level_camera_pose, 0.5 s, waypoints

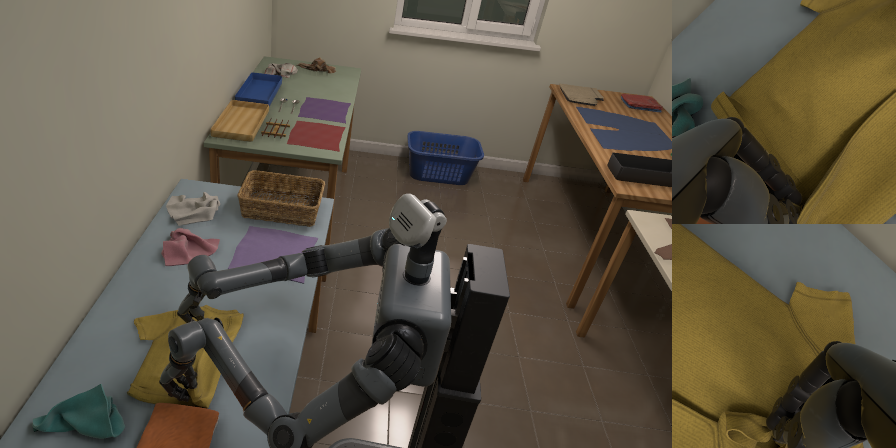R -310 1265 1210, 43 90 -6, -89 43 15, 0, tips 14 45 123, 24 49 124, 6 56 126, -13 48 121. L -291 1258 968, 43 90 -5, 89 -43 -15, 0, tips 16 -37 124, 24 -49 125, 6 -50 124, -13 -47 121. Base. Camera 2098, 5 57 82, 100 -9 0
R422816552543590494411543515000t500500500i500500500m500500500r500500500 L427814492543590495589457485000t500500500i500500500m500500500r500500500 B500500500

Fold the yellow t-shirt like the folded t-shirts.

Rt507525488i499486493m500488494r500501501 Lt505471487i499517492m500507496r500499500
